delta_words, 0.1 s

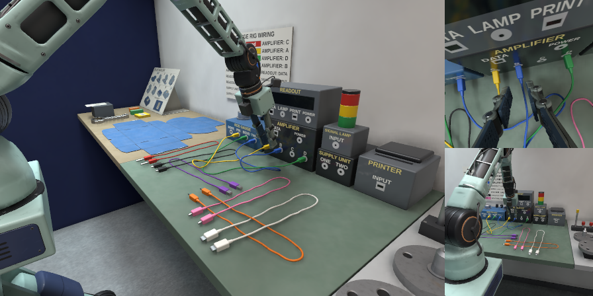R 139 269 795, 32 91 26, 61 1 -79, 28. Base. Camera 355, -1 35 94, 100 3 0

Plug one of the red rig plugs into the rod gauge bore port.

R left 32 up 11 near 3 ccw 12 B500500500
